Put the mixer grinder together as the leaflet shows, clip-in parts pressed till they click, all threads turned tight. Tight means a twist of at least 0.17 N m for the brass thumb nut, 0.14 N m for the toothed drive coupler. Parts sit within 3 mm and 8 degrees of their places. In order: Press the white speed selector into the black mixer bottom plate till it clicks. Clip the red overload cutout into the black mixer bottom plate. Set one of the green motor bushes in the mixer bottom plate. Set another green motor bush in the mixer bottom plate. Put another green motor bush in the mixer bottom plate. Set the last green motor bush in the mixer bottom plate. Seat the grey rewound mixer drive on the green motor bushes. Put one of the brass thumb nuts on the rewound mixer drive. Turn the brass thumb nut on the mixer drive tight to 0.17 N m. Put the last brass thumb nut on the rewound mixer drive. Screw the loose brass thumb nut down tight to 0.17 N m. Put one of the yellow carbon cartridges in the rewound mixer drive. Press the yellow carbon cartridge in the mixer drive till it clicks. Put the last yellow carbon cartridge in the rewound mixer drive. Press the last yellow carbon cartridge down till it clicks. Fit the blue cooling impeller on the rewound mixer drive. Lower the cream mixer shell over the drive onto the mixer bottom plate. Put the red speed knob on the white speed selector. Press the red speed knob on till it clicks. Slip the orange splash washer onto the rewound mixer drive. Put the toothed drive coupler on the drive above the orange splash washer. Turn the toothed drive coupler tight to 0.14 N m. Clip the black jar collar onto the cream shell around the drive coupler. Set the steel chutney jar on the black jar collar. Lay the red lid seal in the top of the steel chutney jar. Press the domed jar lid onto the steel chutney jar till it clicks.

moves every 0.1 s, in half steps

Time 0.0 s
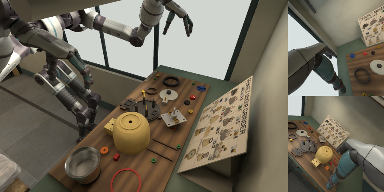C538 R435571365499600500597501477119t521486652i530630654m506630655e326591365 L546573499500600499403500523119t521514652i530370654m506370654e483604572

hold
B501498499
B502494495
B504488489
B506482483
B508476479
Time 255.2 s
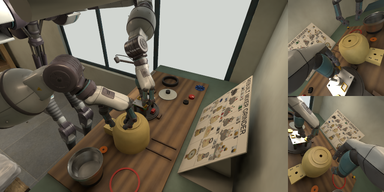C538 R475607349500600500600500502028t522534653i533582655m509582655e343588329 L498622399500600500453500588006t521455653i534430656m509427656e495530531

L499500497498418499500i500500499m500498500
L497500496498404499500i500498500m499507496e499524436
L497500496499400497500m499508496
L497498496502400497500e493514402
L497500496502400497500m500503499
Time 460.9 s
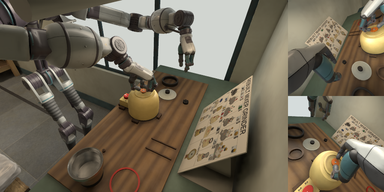C538 R496618409499600503599501484014t525534634i526580636m509555581e390524337 L553605454500600500472500596025t521474653i522411655m509446592e481576566

R501518498m500499503
R501516498
R501508498
R500504500t499503498m500500501
Rt499504498
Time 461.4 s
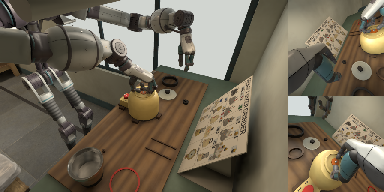C538 R496620409499600503599501484013t525534634i526580635m509554583e390526337 L553605454500600500472500596025t521474653i522411655m509446592e481576566

Ri501496499m500501499
Rt500505498m500501497
Ri501495499
Rm500500497 Lt500504501i500494501m499500505
Lt500516502i502482502m498495525
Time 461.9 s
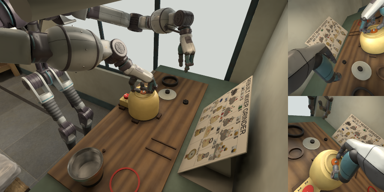C538 R496620409499600503599501484014t525534634i526580635m509555580e390526337 L553605454500600500472500596029t521476654i522407655m508446596e481576566

Lt500530501i505470501m498469551
Lt500533498i509469498m500442552
Lt500524496i506481497m502432533
Li506489497m502458510
Lm501477501
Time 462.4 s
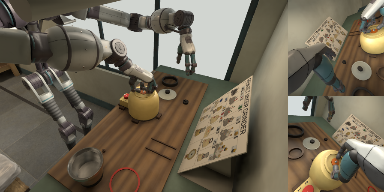C538 R496620409499600503599501484014t525534634i526580635m509555579e390526337 L553605454500600500472500596118t521512652i532372654m509377654e481576566

hold
Li501499500
Rt500504498i500496499 Lt500492502i500506501m500503500
Rt500501499i500499499 Lt500488502i500510501m500508500
Rt500499500i500501500 Lt500486501i500512501m500511500
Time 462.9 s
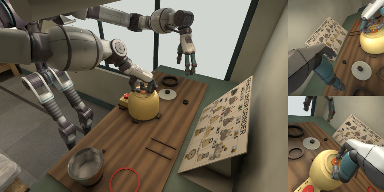C538 R496620409499600503599501484014t525534634i526580635m509555579e390526337 L553605454500600500472500596107t521504653i533378654m509376654e481576566

Lt500488500i500511500m500511500
Rt500498500i500501500 Lt500489500i500510500m500511500
Ri500502500 Lt500489500i500511500m500511500
Rt500497500i499504500 Lt500489500i500510500m500511500
Rt500494500i499509501m500499504 Lt500489500i500511500m501511500
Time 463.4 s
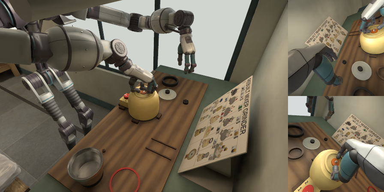C538 R496620409499600503599501484017t525531633i526582635m509555579e390526337 L553605454500600500472500596072t521487653i533395654m509394654e481576566

Ri499509501m500500507 Lt500489500i500511500m501511500
Rt499495500i499508501m500500507 Lt500491500i500511500m500511500
Ri499506500m500500508 Lt500493500i500505500m500511500
Rt499500500i499503500m500500508 Lt500499500i500505500m500505500
Rt500501500i500499500m500500505 Lt500498500i500504500m500504500
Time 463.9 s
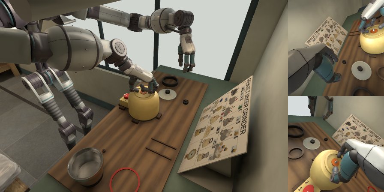C538 R496620410499600503599501484025t524527633i525589634m509554592e390526337 L553605454500600500472500596048t521476653i533408654m509408654e481576566

Rt500504500i500496500m500500499 Lt501500500i500501500m500501500
Rt501505499i501494499m500500496 Lt501496500i500501500m500502500
Rt500505499 Lt500499500
R500498500t500504500i500497500m500500496e502490501 L500500496t500498500i500502500
R498478495t500502500i500500501m500500496e493478496 L503502479500494500500t500501500i500501500
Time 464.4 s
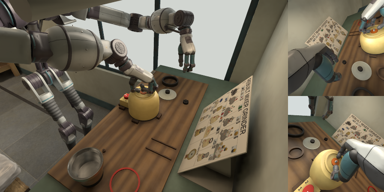C538 R496620409499600503599501484016t525533632i526583634m509555587e390526337 L553605453500600500472500596043t522474653i533410654m509410654e481576566

R495454484500498500500t500500501i500501501m500500496e482468492 L506508457500488500500m500499500
R486440455500496500500t499496501i499505501m500500507e455462477 L508516433501478498500
R475444426500494500500m500500507e433464465 L508532420501470498500
R464462397500492500500m500500507e414474457 L507558414501462498500
R460474384500490500500e403486453 L508574420499458497500
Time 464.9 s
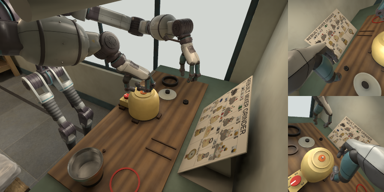C538 R490608393499600502599501489021t524529633i525588635m509554593e378518330 L555614436499600500450500587045t521475653i533410654m509409654e484579554

R458486378497488501500t500499500e403492457 L507582438499462497500
R457496380497488501500e406496463 L504584461499470497500t500499500
R459498381497488501500e410502468 L504568481501480498500
R458496383498490499500e412502474 L502548492
R459504392499492502500e423506478 L498534499500496500500
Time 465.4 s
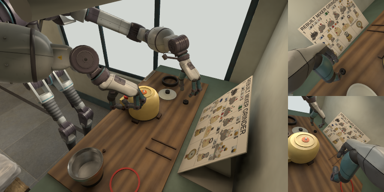C538 R480607363499600500600501499022t524529633i525588635m509554593e355518321 L556630428500600500435499576044t522474653i533410654m509409654e482587546

R467498404500494500500e434504484
R473502425499496502500e456508489
R480502445498496499500e465506492
R492498470 L502500501
hold
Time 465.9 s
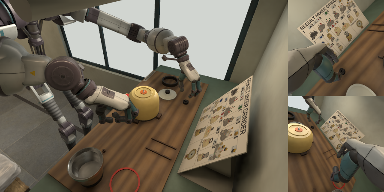C538 R475607348500600500600500503022t524529633i525588635m509554593e343519318 L556631428500600500434500575044t522474653i533410654m509409654e481588546

hold
hold
hold
L503530499
L503558499e490516497
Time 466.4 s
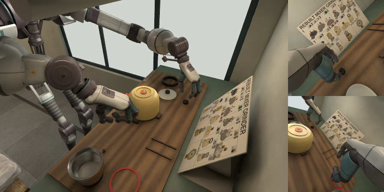C538 R475607349500600500600500503022t524529633i525588635m509554593e343518318 L556634428500600500434500575044t522474653i533410654m509409654e481589546

L502574501e489520496
L503556499
L500542500
L499530502
L502512501
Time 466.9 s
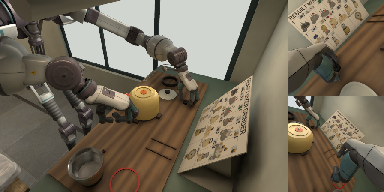C538 R475607349500600500600500503022t524529633i525588635m509554593e343518318 L557646428500600500434500575044t522474653i533410654m509409654e479593545

hold
L500502500
Li501499500
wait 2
Lt500501500
hold
Lt500497500i500502500m500503500
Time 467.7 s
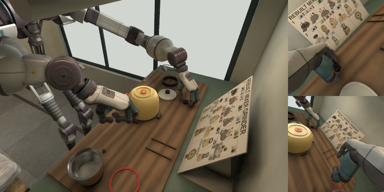C538 R475607349500600500600500503022t524529633i525588635m509554593e343518318 L557646428500600500434500575044t522474653i534410654m509409654e479593545

Lt500495500i500504500m500505500
hold
Lt500495500i500504500m500505500
Lt500495500i500504500m500505500
Lt500495500i500504500m500505500
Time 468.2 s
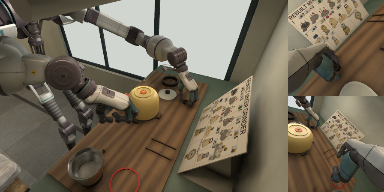C538 R475607349500600500600500503022t524529633i525588635m509554593e343518318 L557646428500600500434500575033t522470654i534416654m509417654e479593545

Lt500494500i500504500m500505500
Lt500494499i500504500m500505500
Lt500493499i500504500m500505500
Lt500493499i500504500m500505500
Lt500499500i500504500m500499500
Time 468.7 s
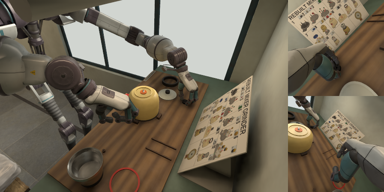C538 R475607349500600500600500503022t524529633i525588635m509554593e343518318 L557646428500600500434500575024t522467654i534421655m509423655e479593545

Lt500497499i499500500m500501499
Lt500492498i499502499m500504498
Lt501486497i499504499m499507498
L500494500t501484496i499506498m499508497
L500476500
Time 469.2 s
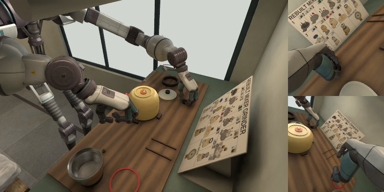C538 R475607349500600500600500503022t524529633i525588635m509554593e343518318 L556645428500600500434500575022t522465653i533421654m509423654e479593545

L498452499i499507498
L493428496498496499500
L479412493500492500500
L459400486500488500500
L442398481500484500500e512472507
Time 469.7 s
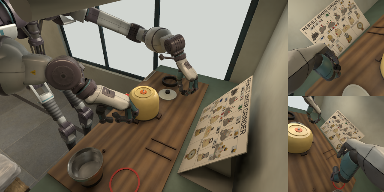C538 R475607349500600500600500503022t524529633i525588635m509554593e343518318 L551625426501600499430501571022t522465653i534421654m509423654e481588547

L428404478500478500500e513476501
L415416476502476501500
L402430470502474501500
L397440467502472501500
L389452465502472501500
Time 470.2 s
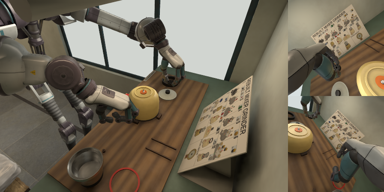C538 R475607349500600500600500503022t524529633i525588635m509554593e343518318 L529606420501600499416501554022t522465653i534422654m509423654e483585544

L384466465502472501500
L383476464502474501500e499510444
L386488466502478501500e498512442
L398502468502484501500e495516444
L420518476503488502500
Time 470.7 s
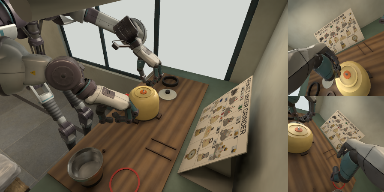C538 R475607349500600500600501503022t524529633i525588635m509554593e343518318 L501603412501600499407501537022t522465653i534422654m509423654e482589532

L445524483502492501500
L469526490501494503500
L486520497
hold
Lt499486496
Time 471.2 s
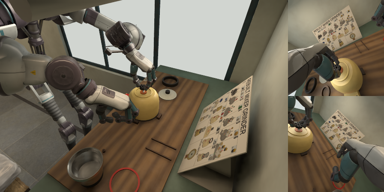C538 R475607349500600500600500503022t524529633i525588635m509554593e343518318 L496607410500600500406500533022t522465653i534422654m509423654e481593528

hold
hold
L502504501
L504510505498500499500
L504514505
